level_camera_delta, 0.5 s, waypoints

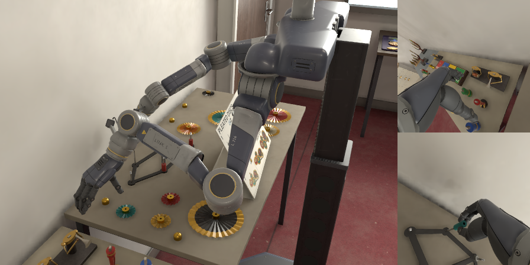R -258 805 1332, 0 100 0, -90 0 43, 9, tips 14 34 124, 24 58 125, 6 58 125, -10 43 56, -22 42 51. L -272 715 866, 0 100 0, 83 0 56, 96, tips 15 12 123, 21 -106 124, 4 -106 125, -13 -107 122, -28 -104 102. Base. Camera 1735, 0 50 86, 100 0 0

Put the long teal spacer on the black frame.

R500510500500500500491t499510497i498494498m500494497r500500500l501499501 L500500500 B500500500
